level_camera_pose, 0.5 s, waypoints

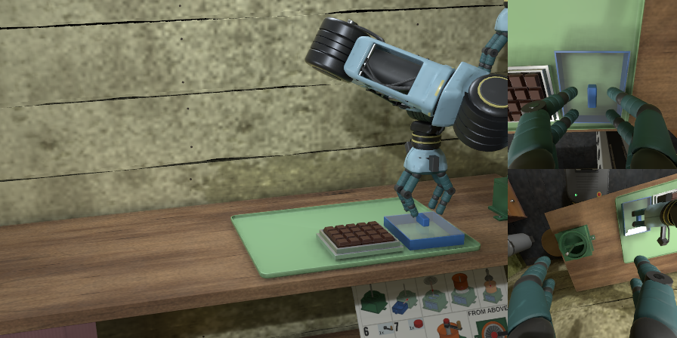R 554 192 1358, 0 100 0, -100 0 2, 112, tips 19 -66 131, 19 66 131, -19 66 131, -19 -66 131. L 349 466 1274, 0 100 0, 99 0 17, 40, tips 19 28 131, 19 -28 131, -19 -28 131, -19 28 131. Base. Camera 535, -1 28 96, 100 4 0
R638548589500600500400500502112t500500500i500500500m500500500r500500500 L587616568500600500599500517040t500500500i500500500m500500500r500500500 B500500500

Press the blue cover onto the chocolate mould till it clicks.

R638548590500600500400500502112 L587621569500600500599500517025t500492500i500508500m500508500r500492500
